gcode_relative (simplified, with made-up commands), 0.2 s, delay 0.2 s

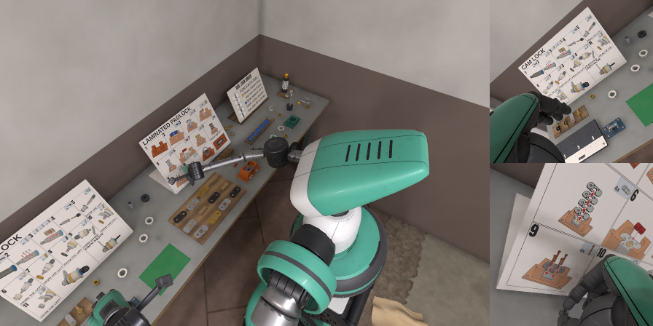R 668 -34 40, 0 -1 -100, 88 -47 1, 0, tips 15 35 124, 16 56 125, 6 44 72, -10 40 64, -21 39 58. L 328 498 381, 0 0 -100, -100 0 0, 96, tips 15 12 123, 21 -106 124, 4 -106 125, -13 -107 122, -28 -104 102. Base. Camera 12 466 1127, 36 -52 -77, -82 -57 0

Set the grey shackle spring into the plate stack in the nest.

T1 G91 G1 X-2.8 Y-4.2 Z21.8
